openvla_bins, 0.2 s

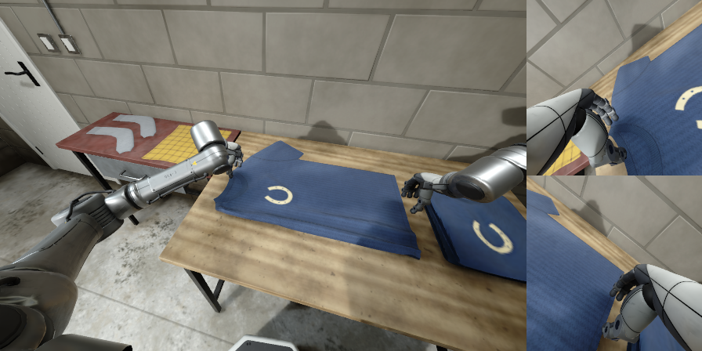R 478 84 630, 0 73 69, 25 -66 70, 49, tips 13 18 134, 25 83 135, 7 84 135, -11 84 131. L -109 -24 744, 0 73 69, -26 66 -70, 50, tips 13 -18 134, 25 -84 135, 6 -84 135, -11 -84 131. Base. Head 7 44. Camera 584, 0 -72 -69

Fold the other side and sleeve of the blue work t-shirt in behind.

134 114 148 128 128 128 122 128 128 128 128 128 128 128 128 128 128 128 128 135 114 148 128 128 128 122 128 128 128 128 128 128 128 128 128 128 128 128 128 128 128 128 128
